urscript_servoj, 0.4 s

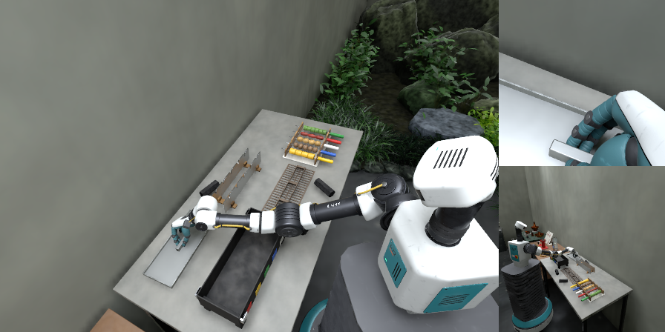R joints 59 10 37 13 -50 26, 746 -312 21, 20 36 -91, 88 -47 0, 8, tips 15 31 124, 24 54 125, 6 54 125, -10 40 59, -20 38 55. Torso joints 293. Base. Camera 434 319 1030, 0 -72 -69, -100 6 -6
servoj([1.0347, 0.1718, 0.6520, 0.2262, -0.8657, 0.4515])
rq_move(233)
set_thumb([0.015, 0.031, 0.124])
set_index([0.024, 0.054, 0.125])
set_middle([0.006, 0.054, 0.125])
set_ring([-0.010, 0.040, 0.059])
set_little([-0.020, 0.038, 0.055])
set_torso([0.293])
set_base([0.000, 0.000, 0.0000])

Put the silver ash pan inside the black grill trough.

servoj([1.0309, 0.1739, 0.6867, 0.2230, -0.9016, 0.4582])
rq_move(255)
set_thumb([0.017, 0.057, 0.114])
set_index([0.021, 0.043, 0.120])
set_middle([0.005, 0.045, 0.120])
set_ring([-0.010, 0.040, 0.058])
set_little([-0.018, 0.037, 0.057])
